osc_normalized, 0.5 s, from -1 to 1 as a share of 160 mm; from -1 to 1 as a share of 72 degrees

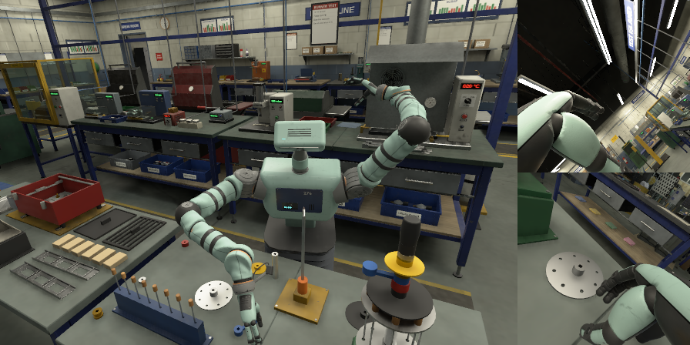R 648 -78 86, -3 28 -96, 100 7 -1, 39, tips 13 14 104, 20 65 105, 5 65 105. L -152 208 615, -38 -78 -50, 25 43 -87, 81, tips 13 10 103, 18 -89 104, 3 -90 105. Base. Camera 1212 62 812, -90 -19 -39, -19 98 -4

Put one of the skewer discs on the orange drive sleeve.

[0.540, 0.286, -0.084, -0.002, 0.001, -0.043, 0.04, 0.000, 0.000, 0.000, 0.000, 0.000, 0.000, 0.000, 0.000, 0.000, 0.001, 0.006, -0.001, 0.000, 0.000, 0.000, -1.00, 0.000, 0.000, 0.000, 0.000, 0.000, 0.000, 0.000, 0.000, 0.000, 0.000, 0.000, 0.000]
